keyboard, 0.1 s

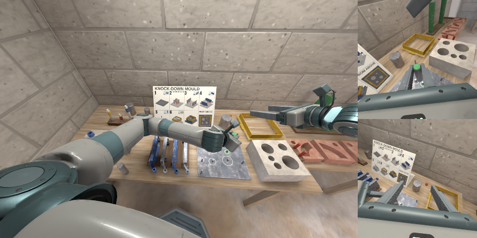R 379 365 403, -26 57 78, 95 0 32, 94. L 285 510 372, 64 58 50, 62 0 -79, 25. Base. Head 21 46. Camera 1482, 0 72 69, 100 0 0

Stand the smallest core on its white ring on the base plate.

L> d1 f9 x25
